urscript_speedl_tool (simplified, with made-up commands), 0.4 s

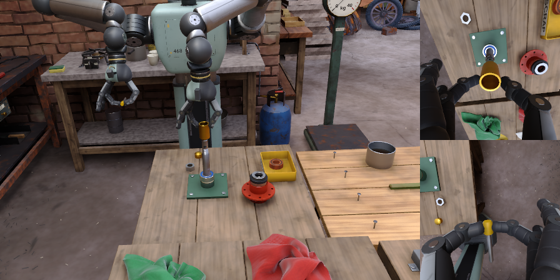R -339 503 1223, 1 96 -28, -100 1 0, 8, tips 0 -16 128, 23 78 145, 0 9 130, -23 78 145. L -46 514 1072, 0 100 0, 98 0 -22, 28, tips 0 24 145, 23 -78 145, 0 -22 147, -23 -78 145. Base. Camera 1544, -2 47 88, 100 5 0

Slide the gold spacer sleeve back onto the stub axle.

right: speedl(in_tool([0.000, 0.001, 0.000, 0.00, 0.00, 0.00]), a=5)
right: rq_move(255)
right: set_thumb([0.000, 0.000, 0.000])
right: set_index([0.000, 0.000, 0.000])
right: set_middle([0.000, 0.000, 0.000])
right: set_ring([0.000, 0.000, 0.000])
left: speedl(in_tool([-0.001, -0.004, 0.018, 0.00, 0.00, 0.00]), a=5)
left: rq_move(228)
left: set_thumb([0.000, 0.000, 0.000])
left: set_index([0.000, 0.000, 0.000])
left: set_middle([0.000, 0.000, 0.000])
left: set_ring([0.000, 0.000, 0.000])
set_base([0.000, 0.000, 0.000])
